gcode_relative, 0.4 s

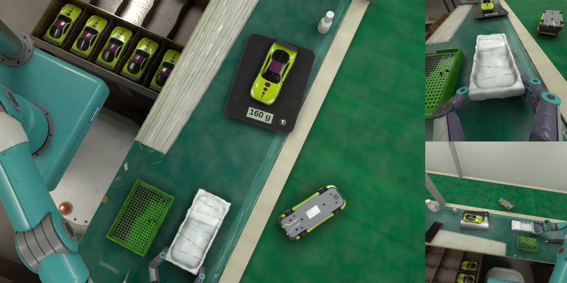R 530 -98 26, 5 86 -51, 100 -7 -2, 71, tips 0 -43 122, 10 42 122, -10 43 123. Camera 573 -16 1047, -10 18 -98, 90 44 -1

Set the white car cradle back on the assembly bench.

G91 G1 X-0.1 Y0.3 Z-4.9 A-1.0 B-1.0 C0.5 S56.0
